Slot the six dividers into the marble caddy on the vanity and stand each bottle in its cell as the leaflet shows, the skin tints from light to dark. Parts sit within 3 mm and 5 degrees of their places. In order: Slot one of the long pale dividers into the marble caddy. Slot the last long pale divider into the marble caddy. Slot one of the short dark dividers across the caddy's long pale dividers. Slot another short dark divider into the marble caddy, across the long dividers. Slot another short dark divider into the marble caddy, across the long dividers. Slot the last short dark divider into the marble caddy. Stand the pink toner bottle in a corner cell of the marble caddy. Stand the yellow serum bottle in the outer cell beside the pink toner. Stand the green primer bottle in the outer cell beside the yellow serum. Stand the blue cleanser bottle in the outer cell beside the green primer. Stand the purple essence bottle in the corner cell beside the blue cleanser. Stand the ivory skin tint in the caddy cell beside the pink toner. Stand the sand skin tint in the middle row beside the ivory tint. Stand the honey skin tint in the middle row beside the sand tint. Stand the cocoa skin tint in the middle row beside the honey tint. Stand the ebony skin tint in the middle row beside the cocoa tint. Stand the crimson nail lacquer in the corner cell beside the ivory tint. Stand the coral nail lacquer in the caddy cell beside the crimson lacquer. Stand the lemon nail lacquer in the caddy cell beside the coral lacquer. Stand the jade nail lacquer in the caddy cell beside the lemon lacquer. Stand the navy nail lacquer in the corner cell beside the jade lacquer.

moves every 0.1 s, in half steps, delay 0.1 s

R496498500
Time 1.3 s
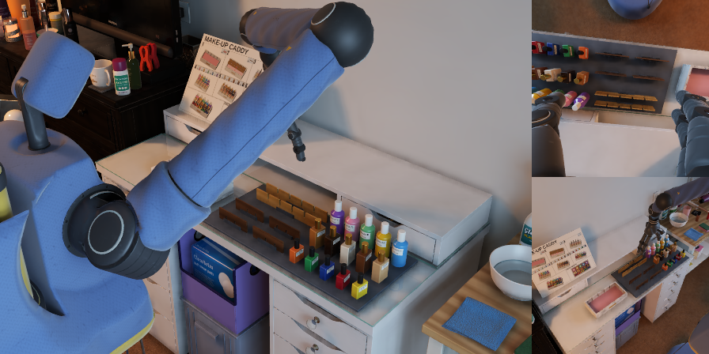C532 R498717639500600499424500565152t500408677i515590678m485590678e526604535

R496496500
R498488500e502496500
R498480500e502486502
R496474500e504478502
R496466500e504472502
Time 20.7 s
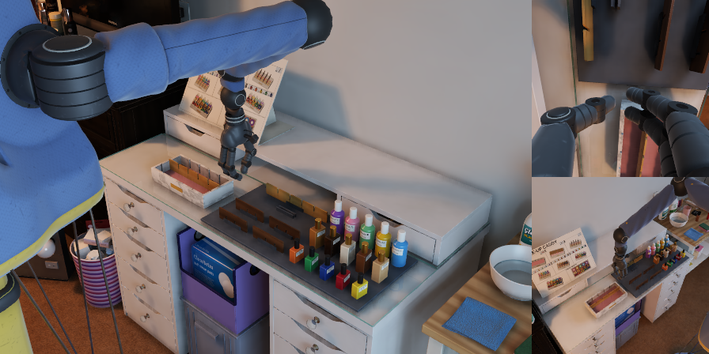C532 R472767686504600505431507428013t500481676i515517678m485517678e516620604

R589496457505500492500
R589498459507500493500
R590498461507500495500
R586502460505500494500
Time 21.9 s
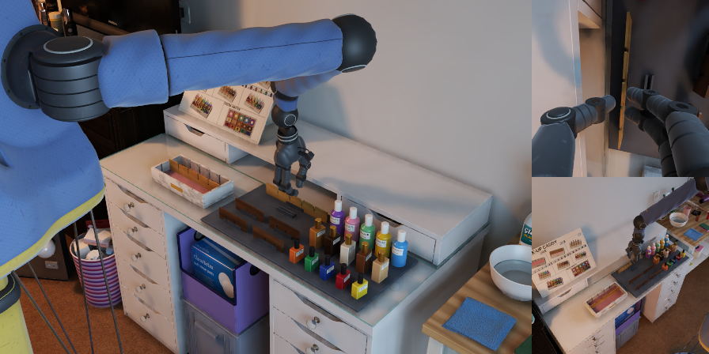C532 R513769668513598513432519429013t500481676i515517678m485517678e534621573

hold
R498516500
R498534500
R498540500
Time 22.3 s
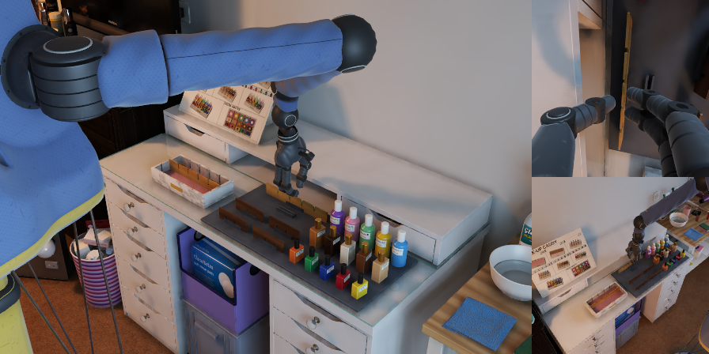C532 R513770668513598513432519429013t500481676i515517678m485517678e534622573

R496536500
R496524500
R498512500
R496504500
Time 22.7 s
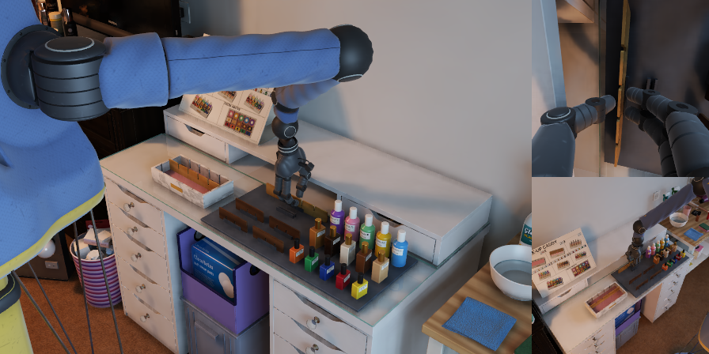C532 R513779668513598513432518429013t500481676i515517678m485517678e533628575

hold
hold
R498496500
Rt500503500i500496500m500497500
Rt500504500i500495500m500496500
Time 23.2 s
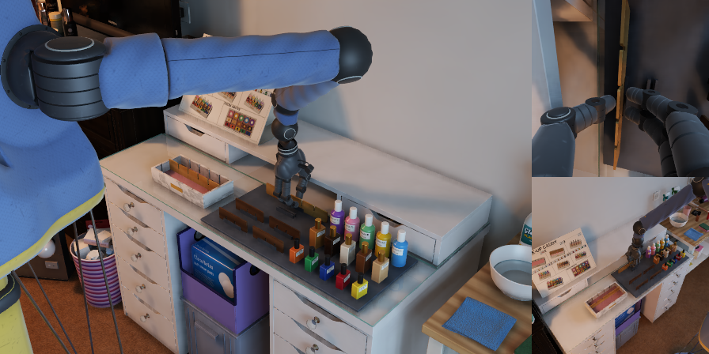C532 R513780668513598513432519429013t500481676i515517678m485517678e533628575

R500496500t500504500i500495500
R500496502t500504500i500495500m500496500
R500496502t500504500i500495500m500496500
Rt500504500i500495500m500496500
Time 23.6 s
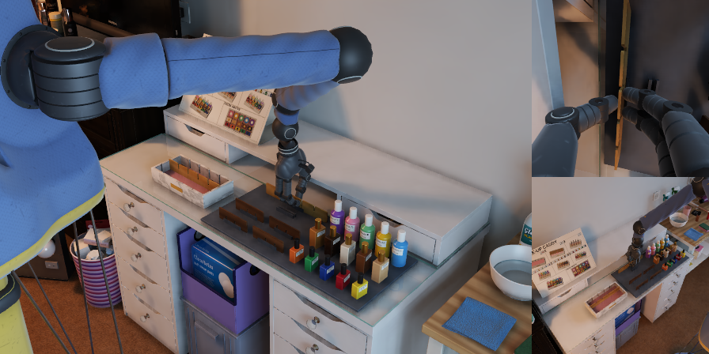C532 R513780668513598513432519429004t500486676i515512678m485513678e533628575

R498498500t500499500i500500499m500499500
Rt500508496i500493496m500494497
Rt500517491i500486493m500488494
Rt500524488i500481492m500483492
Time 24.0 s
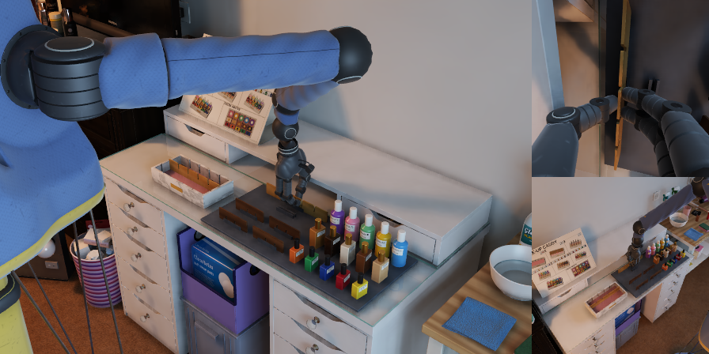C532 R514780668513598513432519429001t500487676i515510678m485511677e533628575

R498492500t500522489
R498478500i500482492e502490496
R496460502e502478498
R487448505e502468500
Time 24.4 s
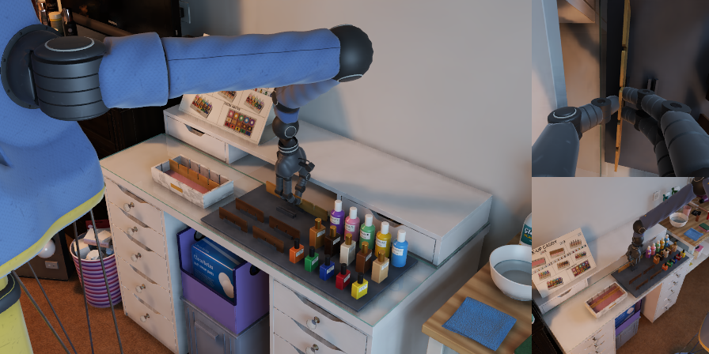C532 R513777668513598513432519429000t500489675i515510678m485510677e533627575

R473444507t500520490
R450440517498500502500
R427446525493500505500
R413460529493500505500
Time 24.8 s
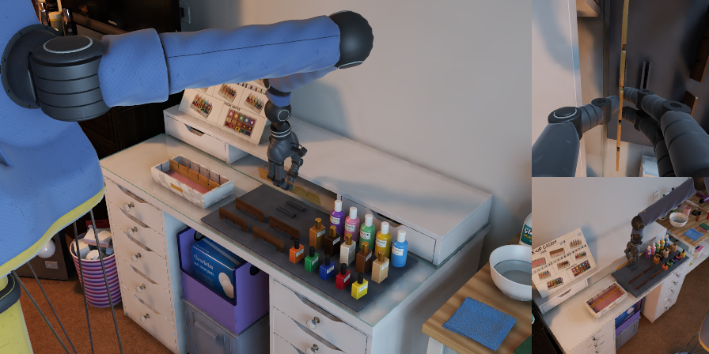C532 R506765671512598513432517429000t500490675i515510678m485510677e533620576

R404478531493500505500e468498561
R402488530493500505500e461500568
R401494530493500505500
R401500528493500505500
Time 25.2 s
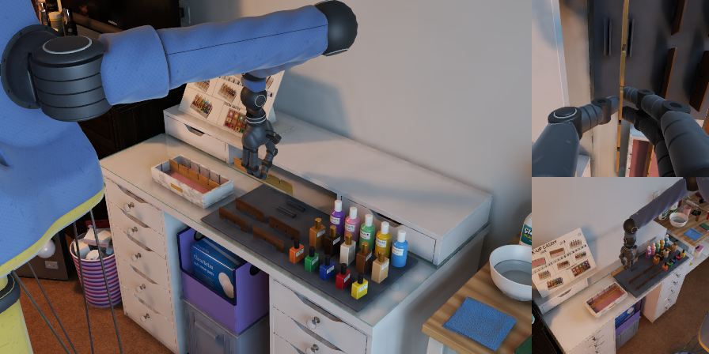C532 R485761678508599508431511428000t500490675i515510678m485510677e526618589

R399502530493500505500
R402504530493500505500
R402504532495500506500e449520563
R401506530495500506500e448518561
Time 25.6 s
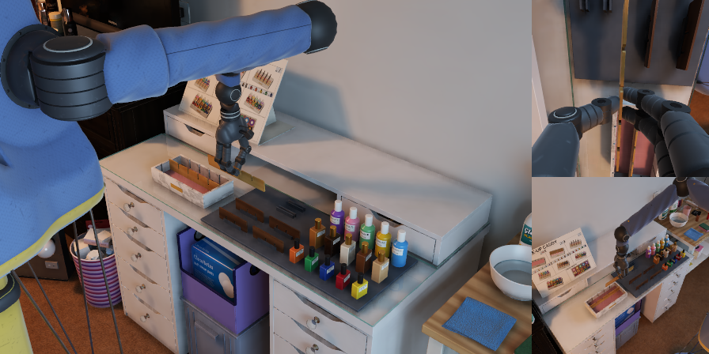C532 R464762685503600504431505428000t500490675i515510678m485510677e516622603

R402504530493500505500e444520561
R401504530493498505500e440522560
R402504532495500506500
R407506529495500506500
